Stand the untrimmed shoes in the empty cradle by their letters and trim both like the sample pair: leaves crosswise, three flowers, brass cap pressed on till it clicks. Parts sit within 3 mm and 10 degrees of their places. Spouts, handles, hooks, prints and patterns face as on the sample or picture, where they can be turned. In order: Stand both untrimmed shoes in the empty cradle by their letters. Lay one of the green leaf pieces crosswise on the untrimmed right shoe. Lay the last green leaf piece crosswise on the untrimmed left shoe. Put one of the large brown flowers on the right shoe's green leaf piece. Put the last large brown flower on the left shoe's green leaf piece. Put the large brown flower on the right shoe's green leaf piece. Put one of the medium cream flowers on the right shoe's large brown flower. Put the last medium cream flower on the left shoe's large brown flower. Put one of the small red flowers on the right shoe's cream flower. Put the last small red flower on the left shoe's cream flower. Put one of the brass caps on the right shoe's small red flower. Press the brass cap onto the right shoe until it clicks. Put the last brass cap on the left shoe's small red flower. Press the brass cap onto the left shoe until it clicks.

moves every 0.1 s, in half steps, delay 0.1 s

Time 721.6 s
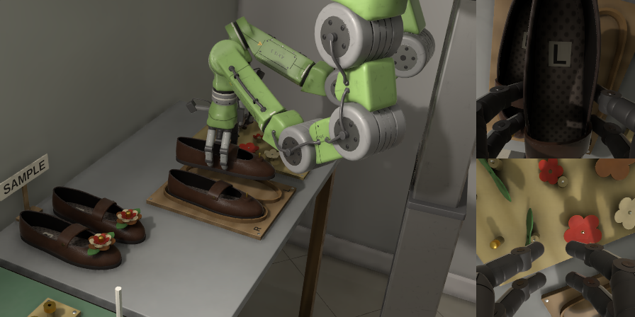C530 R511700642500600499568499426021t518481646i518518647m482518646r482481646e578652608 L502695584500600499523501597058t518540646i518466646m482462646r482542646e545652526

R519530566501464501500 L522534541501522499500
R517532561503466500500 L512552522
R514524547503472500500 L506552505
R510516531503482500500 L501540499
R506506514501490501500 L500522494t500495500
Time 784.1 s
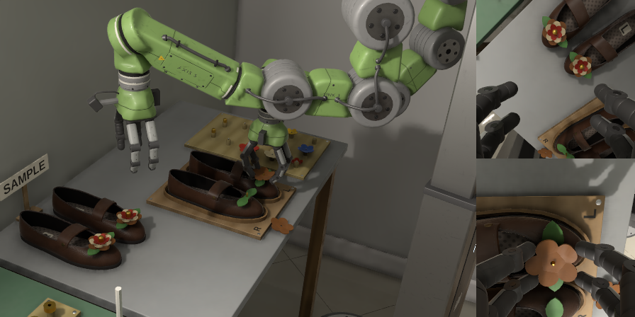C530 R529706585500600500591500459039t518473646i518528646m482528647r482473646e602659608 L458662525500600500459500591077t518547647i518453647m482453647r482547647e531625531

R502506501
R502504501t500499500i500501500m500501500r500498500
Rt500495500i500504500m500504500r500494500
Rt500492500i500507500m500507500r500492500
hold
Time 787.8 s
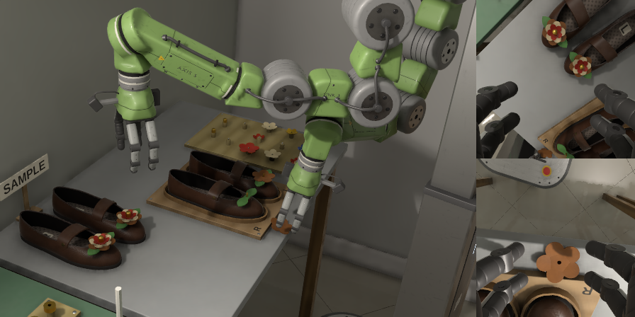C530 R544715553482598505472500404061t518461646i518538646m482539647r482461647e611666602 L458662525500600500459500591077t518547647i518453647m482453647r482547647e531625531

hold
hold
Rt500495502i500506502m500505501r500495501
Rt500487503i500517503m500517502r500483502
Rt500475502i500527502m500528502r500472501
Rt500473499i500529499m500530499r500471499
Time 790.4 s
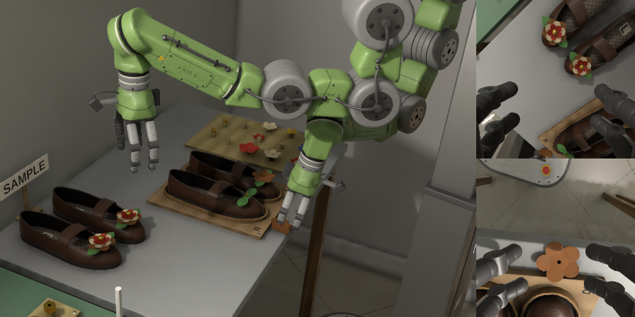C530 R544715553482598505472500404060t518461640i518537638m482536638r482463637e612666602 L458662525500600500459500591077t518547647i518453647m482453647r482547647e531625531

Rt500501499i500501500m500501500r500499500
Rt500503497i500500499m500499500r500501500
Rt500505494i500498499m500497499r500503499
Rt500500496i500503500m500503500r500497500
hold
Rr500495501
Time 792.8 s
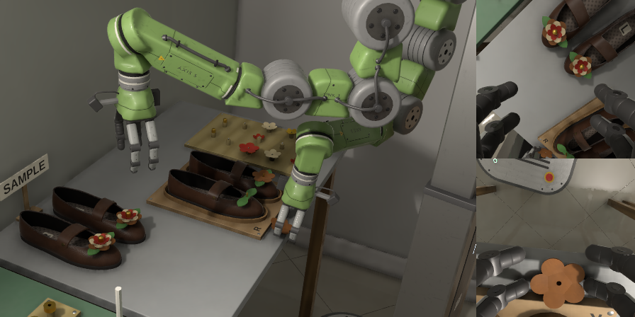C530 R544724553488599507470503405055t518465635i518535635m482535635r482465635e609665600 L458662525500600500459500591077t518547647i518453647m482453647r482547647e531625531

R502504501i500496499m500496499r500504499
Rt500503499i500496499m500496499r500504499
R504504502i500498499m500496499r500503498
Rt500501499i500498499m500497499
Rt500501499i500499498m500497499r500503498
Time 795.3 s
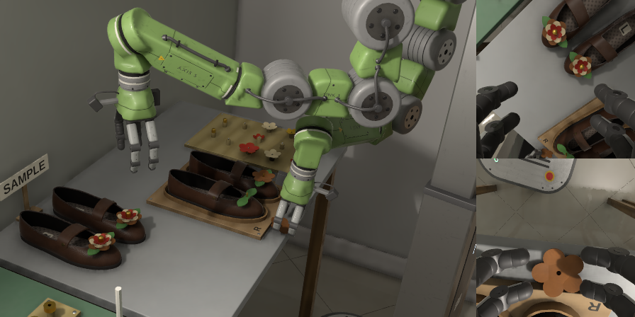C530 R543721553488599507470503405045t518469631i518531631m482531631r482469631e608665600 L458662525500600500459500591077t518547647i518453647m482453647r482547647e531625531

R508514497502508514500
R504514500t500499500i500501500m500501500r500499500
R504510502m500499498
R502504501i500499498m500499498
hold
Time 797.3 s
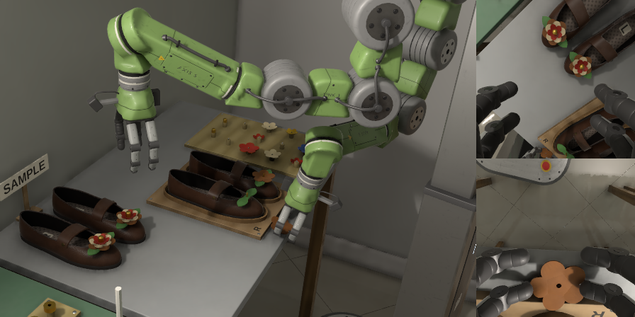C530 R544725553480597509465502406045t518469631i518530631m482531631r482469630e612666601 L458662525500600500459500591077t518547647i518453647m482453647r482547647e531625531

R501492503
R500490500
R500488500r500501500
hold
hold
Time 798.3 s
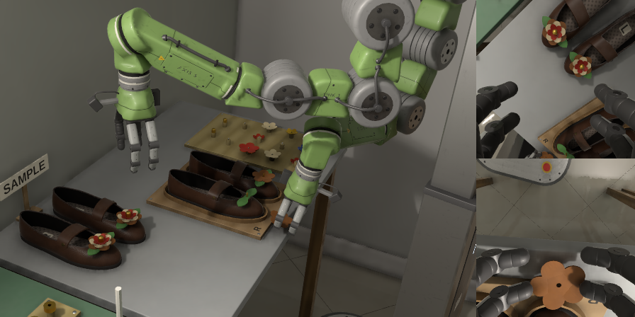C530 R543720553481598508467502405045t518469631i518530631m482531631r482469631e611666601 L458662525500600500459500591077t518547647i518453647m482453647r482547647e531625531

R490462506496486487500r500502500
R487460509496486487500
R480460513497486487500m500498501
R478462513498486486500
R481468511499488488500m500498500
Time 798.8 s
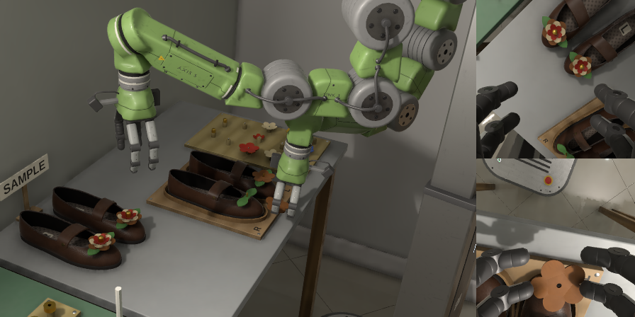C530 R540711555492600501479499402045t518469631i518530631m482531631r482470631e605663600 L458662525500600500459500591077t518547647i518453647m482453647r482547647e531625531

R487476509499490493500
R495486506500494496500r500501499
hold
hold
hold
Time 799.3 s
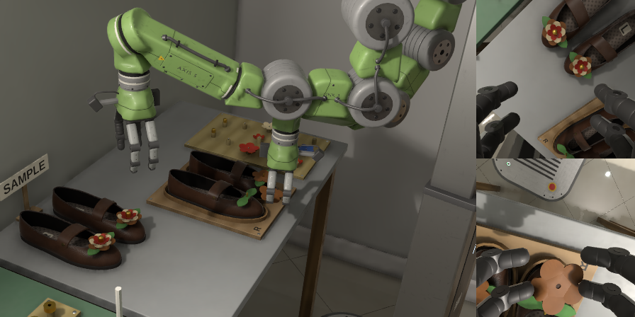C530 R536704557500600500488500401045t518469631i518530631m482530631r482470631e599660598 L458662525500600500459500591077t518547647i518453647m482453647r482547647e531625531

Rm500500499
R499500502
R488500505497500496500r500500499
R477500511495500493500r500499500
R467498517494498490500
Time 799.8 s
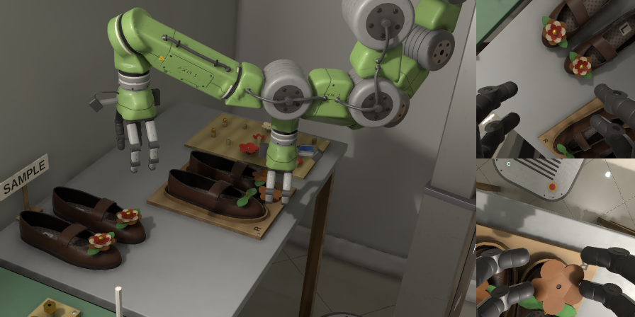C530 R535705557501600499488499401045t518469631i518530631m482530631r482470630e598660598 L458662525500600500459500591077t518547647i518453647m482453647r482547647e531625531

R461498521494498490500
R459500520492498489500r500501500
R462500517492498489500
R476504513495500493500
R487510507
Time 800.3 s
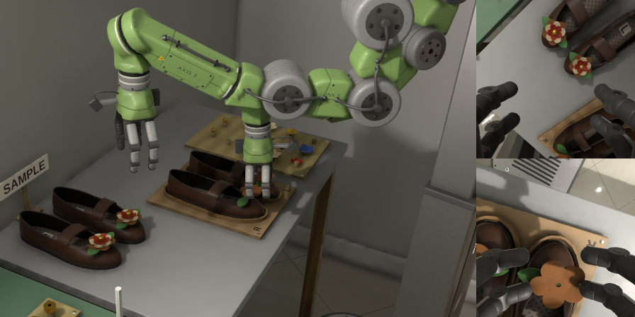C530 R525705562511599493489495401045t518469631i518530631m482530630r482469630e587655598 L458662525500600500459500591077t518547647i518453647m482453647r482547647e531625531

R496508503500500500500r500502500
hold
hold
hold
hold
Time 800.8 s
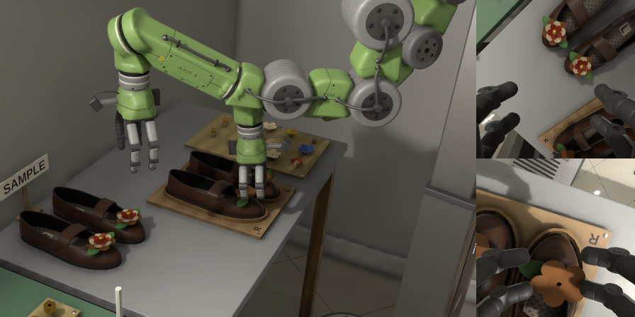C530 R522706563513599492489493401045t518469631i518530631m482531630r482469631e585654598 L458662525500600500459500591077t518547647i518453647m482453647r482547647e531625531

R503500504r500502500
Rm500498500
R503502504
R502504501
R503508499
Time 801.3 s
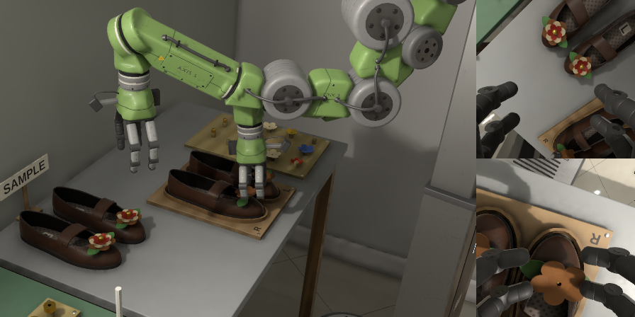C530 R522707563513599492489493401045t518469631i518530631m482531631r482469631e585655598 L458662525500600500459500591077t518547647i518453647m482453647r482547647e531625531

R503508499r500502499
hold
hold
hold
hold
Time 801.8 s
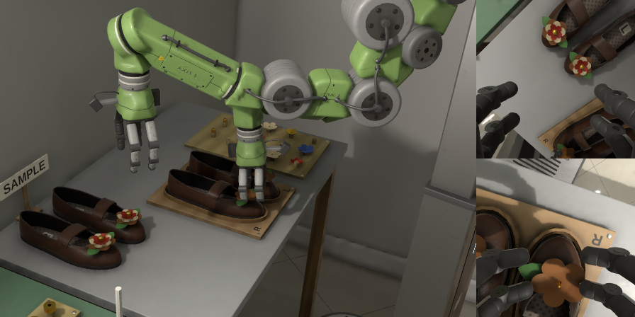C530 R522708563513599492489493401045t518469631i518530631m482530631r482470631e585655598 L458662525500600500459500591077t518547647i518453647m482453647r482547647e531625531

Rt500499500i500502500m500500499r500500499
R504500502m500501499
Rr500499499
Rt500499500r500499500
R502496501t500498502i500502503m500503503r500497503
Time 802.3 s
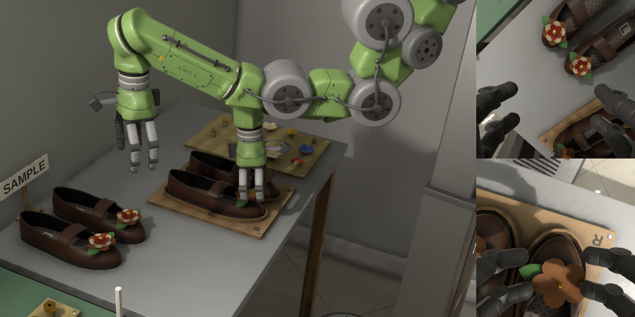C530 R522709563513599492489493401047t518469631i518532631m482531630r482470630e585655598 L458662525500600500459500591077t518547647i518453647m482453647r482547647e531625531

Ri500502502
R502494501t500497505i500503505m500504505r500496505
R504492502t500498503i500502503
R504492502
hold
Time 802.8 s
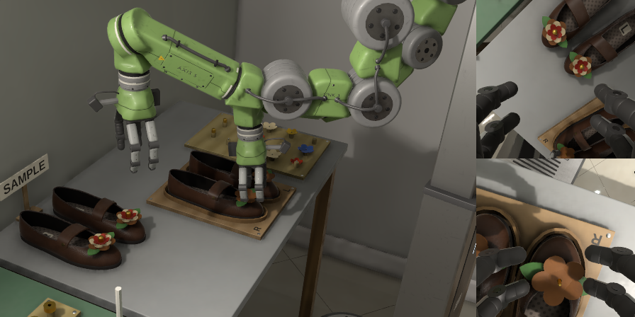C530 R522707563513599492489493401054t518465635i518536635m482536635r482465635e585655598 L458662525500600500459500591077t518547647i518453647m482453647r482547647e531625531

hold
R503500499
hold
R503492499
R502482501
R506482510500498500500t500505495i500495495m500495495r500505495
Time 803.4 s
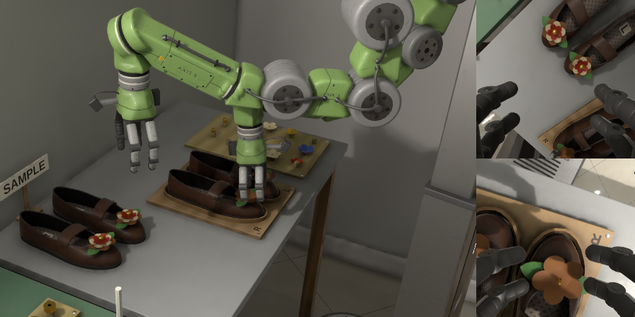C530 R522707563513599492489493401055t518465635i518536635m482536635r482464635e585655598 L458662525500600500459500591077t518547647i518453647m482453647r482547647e531625531

R510488525500494500500
R515494546501490503500i500495496m500495496
R521494569502484505500t500499501i500499501m500499501r500500501
R527494585504480506500t500501500i500496499m500496499r500504499
R530494593504478504500t500501500i500499500m500499500r500501500
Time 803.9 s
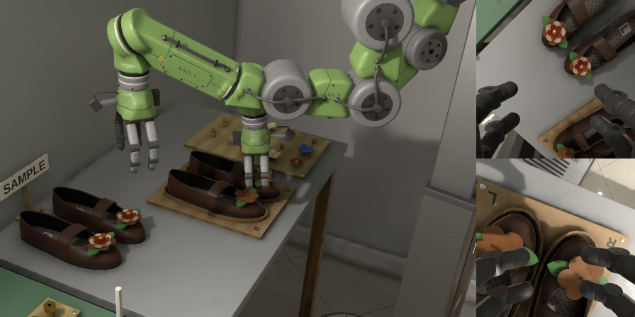C530 R525704573512599493497494400045t518470631i518531631m482531631r482469631e590656602 L458662525500600500459500591077t518547647i518453647m482453647r482547647e531625531

R530494596503478504500t500498503i500498498m500497498r500503498
R530496597502478505500t500504499i500494498m500494498r500506498
R530500597504476506500t500501499i500501500m500501500r500499500
R530506597504476504500
R530516597504476506500
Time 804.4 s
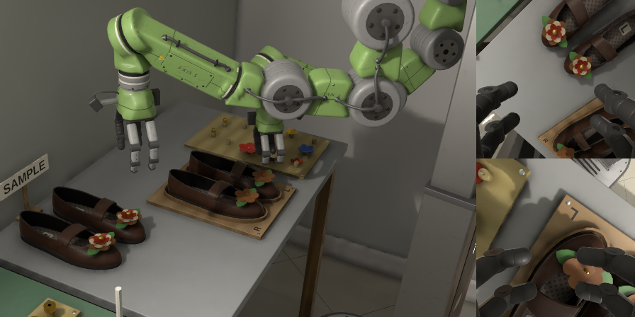C530 R532703596507600496516495401040t518471632i518526630m482526630r482474630e603659612 L458662525500600500459500591077t518547647i518453647m482453647r482547647e531625531

R529526595504478506500
R530534589504478506500
R526536582502480505500
R521530566502484505500
R515520546503488504500
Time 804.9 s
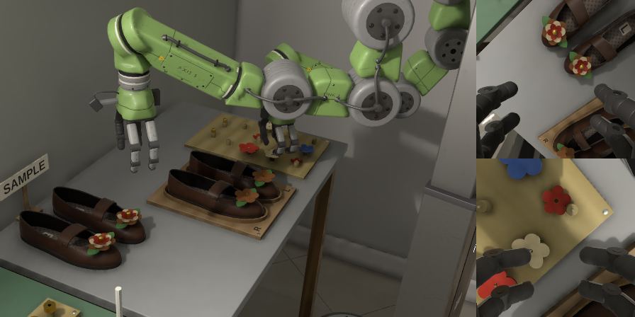C530 R539710624502600499539499408043t518471630i518530631m482529631r482470631e614662617 L458662525500600500459500591077t518547647i518453647m482453647r482547647e531625531

R510512525502492501500
R505504512
hold
hold
hold
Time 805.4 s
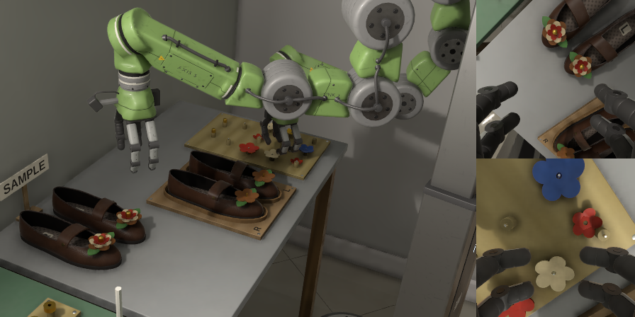C530 R541713631501600500544500410043t518471630i518530631m482529631r482470631e616663617 L458662525500600500459500591077t518547647i518453647m482453647r482547647e531625531

R502508501496500500500
R502518501494500499500
R502522501496500498500
R503520499
R503512499
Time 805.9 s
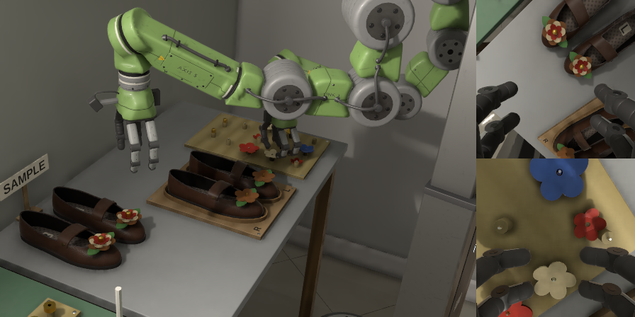C530 R541717631501600497545497411043t518471630i518530631m482529631r482470631e616664617 L458662525500600500459500591077t518547647i518453647m482453647r482547647e531625531

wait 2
Rt500503500i500497500m500497500r500503500
Rt500501500i500498500m500498500r500502500
Rt500501500
hold
Ri500499500m500498500r500501500
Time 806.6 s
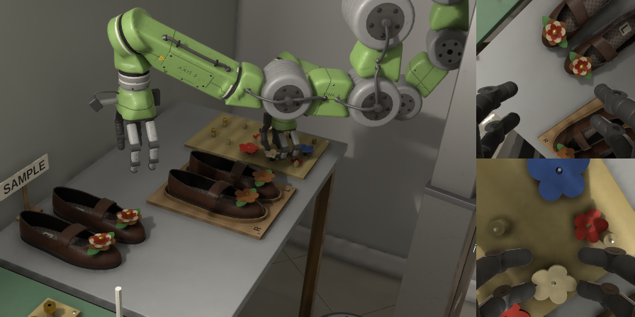C530 R541718631502600497545497411040t518472630i518528631m482528631r482472631e616664617 L458662525500600500459500591077t518547647i518453647m482453647r482547647e531625531

Rt500501500i500498500r500502500
Rt500501500
hold
hold
hold
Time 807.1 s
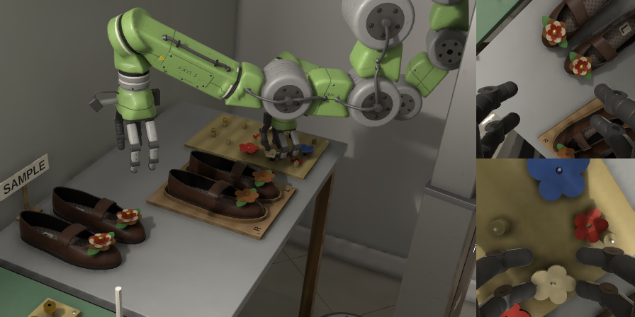C530 R541718631501600497545497411037t518473630i518526631m482527631r482473631e616664617 L458662525500600500459500591077t518547647i518453647m482453647r482547647e531625531

hold
hold
R502496501
R502492501i500499500m500498500r500502500
R502490501
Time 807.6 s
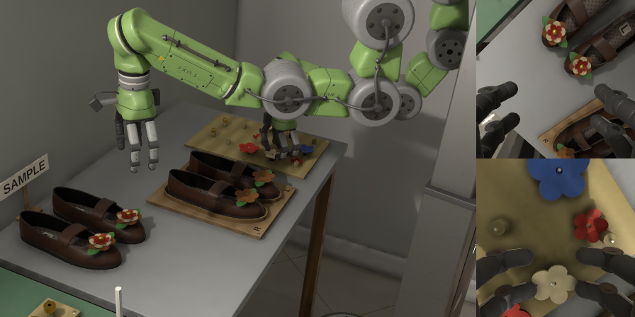C530 R541718631501600497545497411037t518473630i518526631m482526631r482474631e616664617 L458662525500600500459500591077t518547647i518453647m482453647r482547647e531625531

R504488502t500501500
R504484500m500499499r500501499
R503482499t500501500r500501500
R503488499t500501500
hold
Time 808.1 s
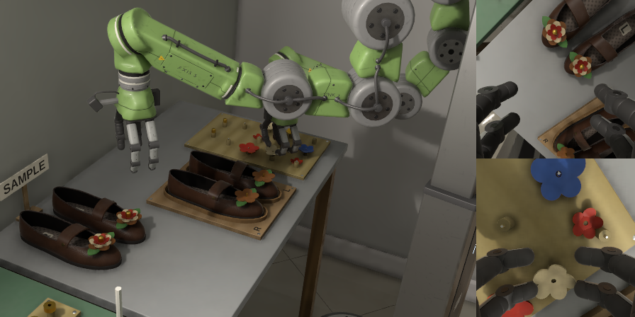C530 R541714631501600497544497410035t518474630i518525630m482525630r482474631e616663617 L458662525500600500459500591077t518547647i518453647m482453647r482547647e531625531

R502498501
Rr500501499
Rm500500501
hold
hold
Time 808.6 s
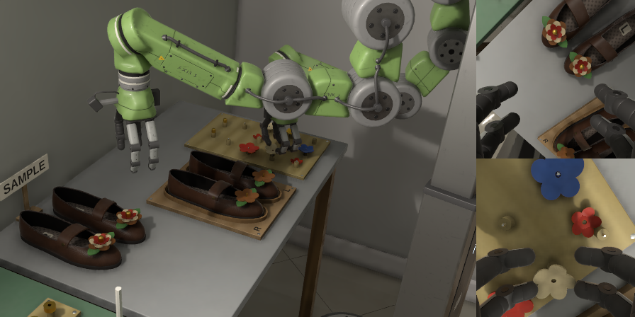C530 R541714631501600497545497411035t518475631i518525630m482525630r482474631e615663617 L458662525500600500459500591077t518547647i518453647m482453647r482547647e531625531

Rm500499500
hold
R502490496500496500500m500498499
R498478490500490500500
R493472470500482500500
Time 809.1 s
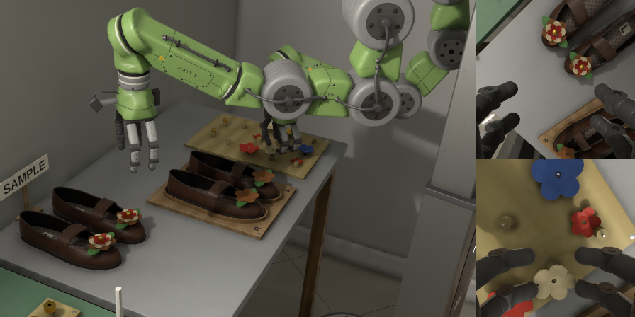C530 R541713630502600497546497411035t518475630i518525630m482526631r482475630e615663617 L458662525500600500459500591077t518547647i518453647m482453647r482547647e531625531

R486472444500476500500r500501500
R481472426502472501500
R479474420501470503500
R478478420499468502500
R478482420499468502500
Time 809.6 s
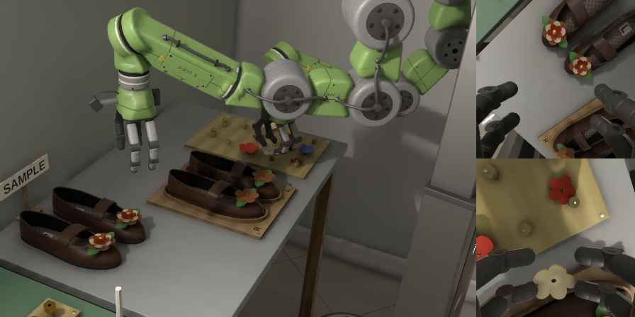C530 R537706617502600499562498422035t518475630i518525630m482525631r482475631e611660615 L458662525500600500459500591077t518547647i518453647m482453647r482547647e531625531

R478488418499470502500
R479494418499470502500
R479496420499470502500
R481498421499472502500m500498499
R484498434499476502500
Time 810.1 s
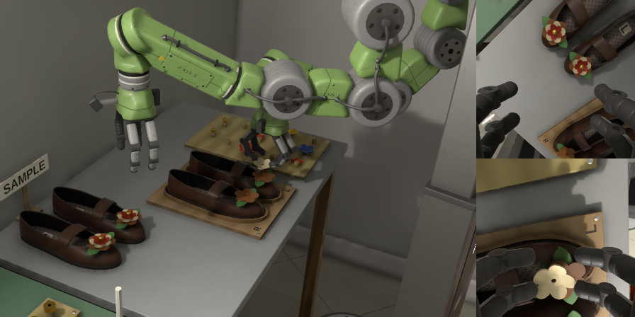C530 R530703592501600500584499446035t518475630i518525630m482525631r482475631e603658610 L458662525500600500459500591077t518547647i518453647m482453647r482547647e531625531

R488498452499482502500
R495498475499490502500m500499499
R499498493r500502500
hold
hold
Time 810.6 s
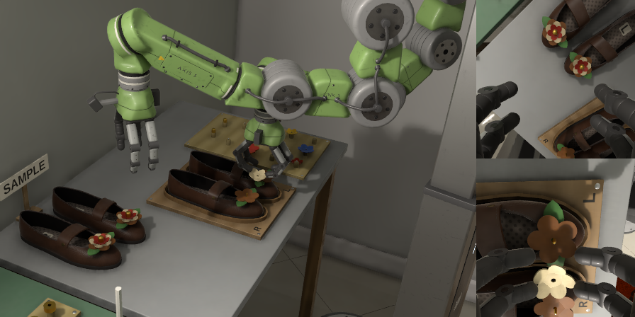C530 R527703581500600500591500458035t518475630i518525630m482525630r482475631e598657606 L458662525500600500459500591077t518547647i518453647m482453647r482547647e531625531

Rm500499500
hold
hold
R499498493m500499500
R494498481497500501500r500501499
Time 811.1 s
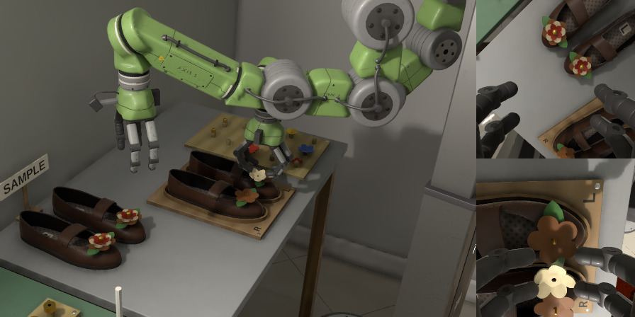C530 R527703581500600500591500458034t518475630i518525630m482525630r482475631e599657606 L458662525500600500459500591077t518547647i518453647m482453647r482547647e531625531

R489500468495500502500
R483500458492500503500m500499500
R479498453491500504500
R480500454493500505500
R488504465494500504500
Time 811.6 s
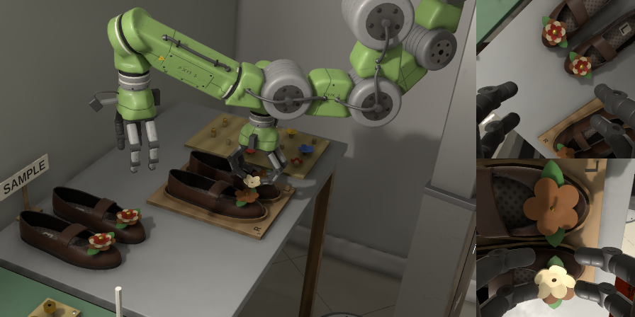C530 R523703573499600496591499458034t518475630i518525630m482525631r482475630e594656603 L458662525500600500459500591077t518547647i518453647m482453647r482547647e531625531

R494508481r500500499
R499508493r500500499
R503504499499500502500r500499500
Rr500500501
R502498501
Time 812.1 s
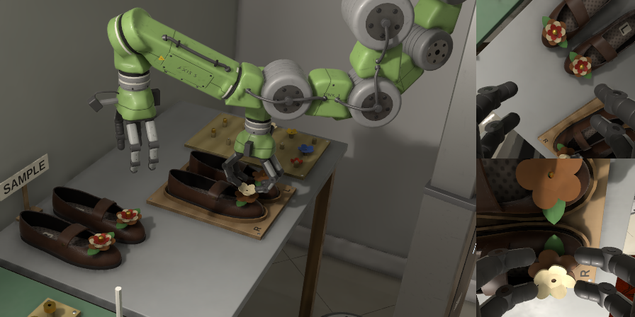C530 R520705566497600492591500458034t518475630i518525630m482525631r482475630e592656601 L458662525500600500459500591077t518547647i518453647m482453647r482547647e531625531

hold
hold
Rr500502500
Rr500502499
hold
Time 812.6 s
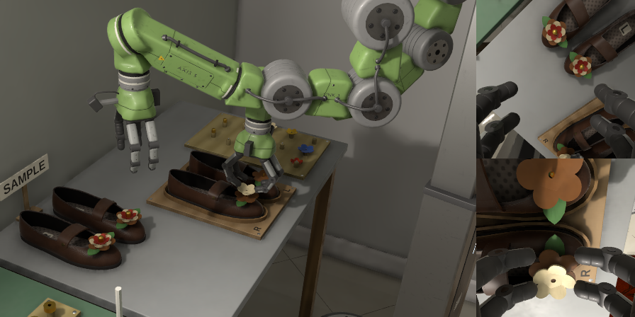C530 R520705566496600492591500458034t518475630i518525630m482525631r482474631e592656601 L458662525500600500459500591077t518547647i518453647m482453647r482547647e531625531

hold
hold
hold
hold
hold
hold
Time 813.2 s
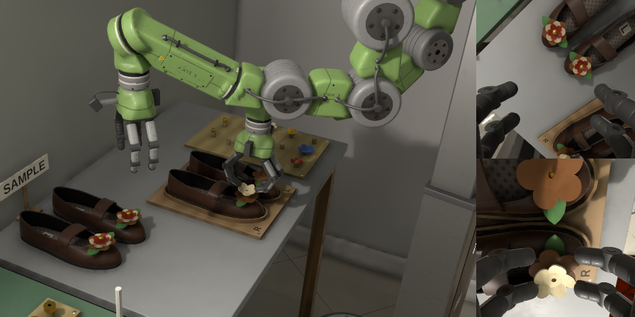C530 R520705566496600492591500458034t518475630i518525630m482525631r482475631e593656601 L458662525500600500459500591077t518547647i518453647m482453647r482547647e531625531

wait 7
Rr500501500
Rr500501500
Rr500500499
Rr500500499
hold
Rr500501500
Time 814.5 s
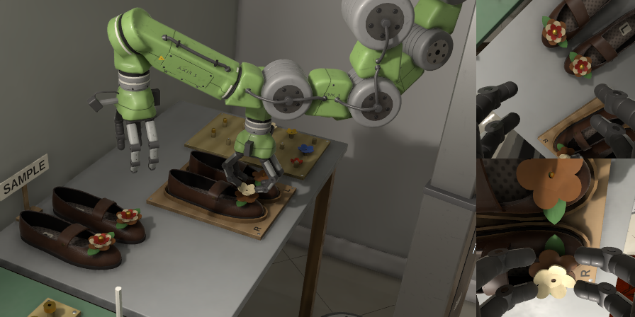C530 R520705566496600492591500458034t518475630i518525630m482525631r482474630e593656601 L458662525500600500459500591077t518547647i518453647m482453647r482547647e531625531

hold
R504500500
R504504502
R504508502r500501500
R502508501
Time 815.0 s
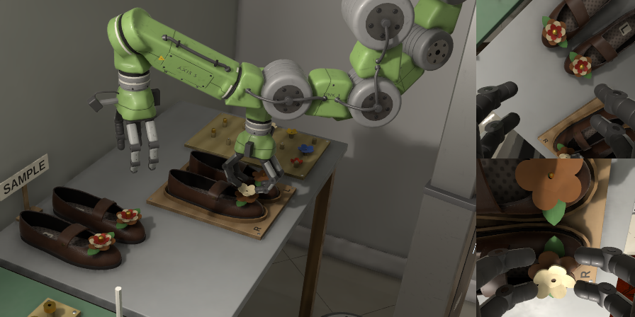C530 R520706566496600492591500458034t518475630i518525630m482525631r482475630e593656601 L458662525500600500459500591077t518547647i518453647m482453647r482547647e531625531

R503508499
R503508499
Rr500501500
R504500502
hold
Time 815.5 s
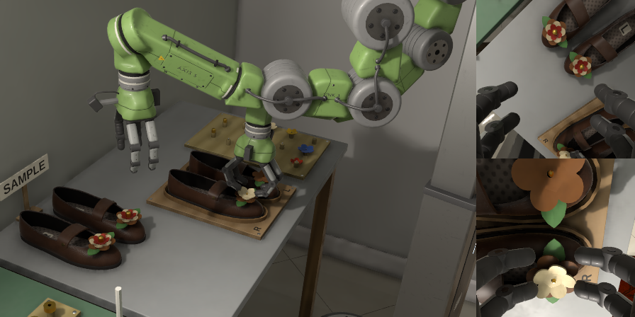C530 R520708566496600492591500458034t518475630i518525630m482525631r482475631e593657601 L458662525500600500459500591077t518547647i518453647m482453647r482547647e531625531

hold
R502502501r500501500
R502504501t500498500i500502500m500501499r500499500
hold
Rm500502499r500498500
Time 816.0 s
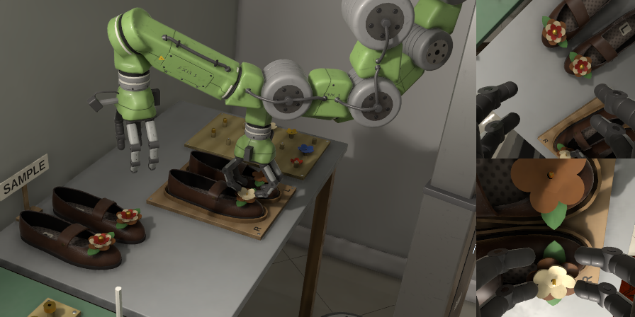C530 R520708567496600492591500458036t518474630i518526630m482526630r482474631e593657601 L458662525500600500459500591077t518547647i518453647m482453647r482547647e531625531

Rm500501500
Rt500498500i500502500m500503501r500497500
Rt500497500i500503500m500503501r500497500
Ri500503500
Rm500502500
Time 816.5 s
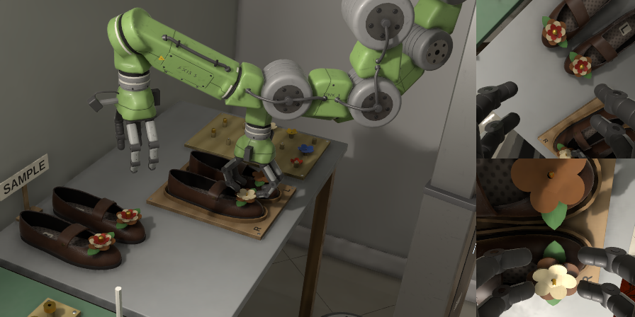C530 R520708567496600492591500458041t518471630i518528631m482528631r482471631e593657601 L458662525500600500459500591077t518547647i518453647m482453647r482547647e531625531

hold
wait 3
R503486499
R504474502t500501500m500499500
R506478519
R510490538
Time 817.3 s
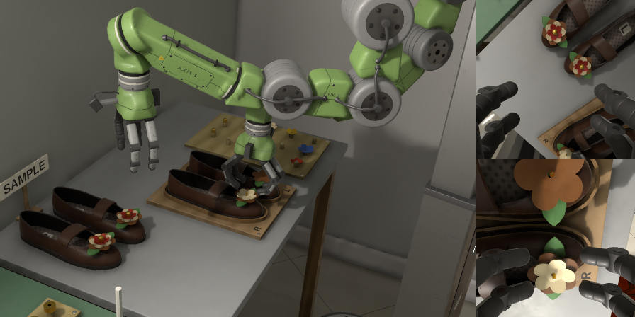C530 R520706567496600492591500458044t518470630i518530631m482530631r482470631e593656601 L458662525500600500459500591077t518547647i518453647m482453647r482547647e531625531

R514494565
R517494587503498499500
R520494599
R520494604503498499500
R520494604504498497500
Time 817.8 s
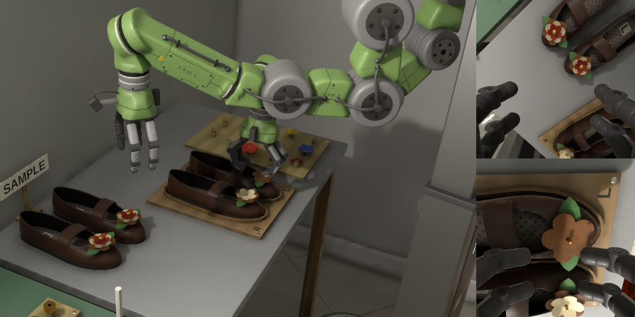C530 R523704585497600493591500459043t518471630i518530631m482529631r482470631e599658608 L458662525500600500459500591077t518547647i518453647m482453647r482547647e531625531

R520494604504498497500
R520498604503498499500
R519504606504498500500
R520510604505498498500
R520514604
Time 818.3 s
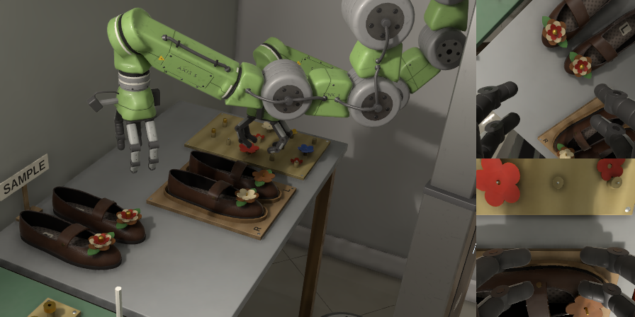C530 R528703614497600495592500461043t518471630i518530631m482529631r482470631e605659616 L458662525500600500459500591077t518547647i518453647m482453647r482547647e531625531

R520518604503498499500
R520518604503498499500
R521516602505498498500
R520516604
R518516603504498500500
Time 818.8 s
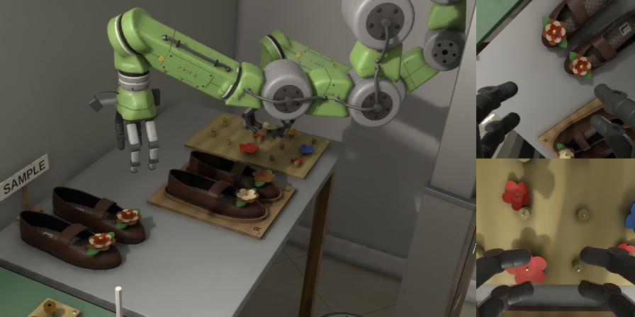C530 R533708643499600497593500462043t518471630i518530631m482529631r482470631e607659621 L458662525500600500459500591077t518547647i518453647m482453647r482547647e531625531

R519516601
R519516597504498500500
R518514589
R514510570
R511506546503500499500
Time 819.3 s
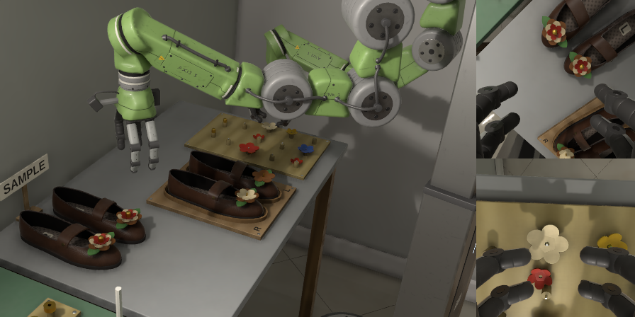C530 R538712670499600499593500464043t518471630i518530631m482529631r482470631e604658629 L458662525500600500459500591077t518547647i518453647m482453647r482547647e531625531

R504502522
hold
hold
hold
R503508499500500496500
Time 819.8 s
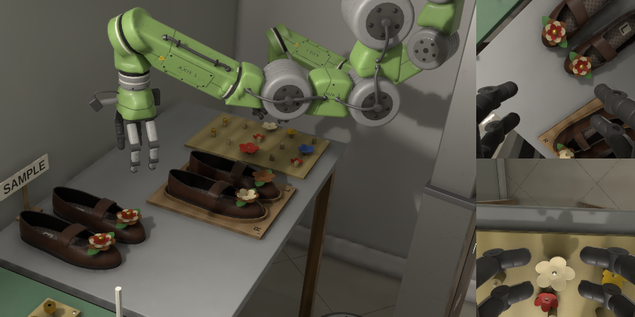C530 R539713676500600500593500464043t518471630i518530631m482529631r482470631e602657632 L458662525500600500459500591077t518547647i518453647m482453647r482547647e531625531

R503518499497500492500
R503522499
R500518500
R502512501500500500500
hold
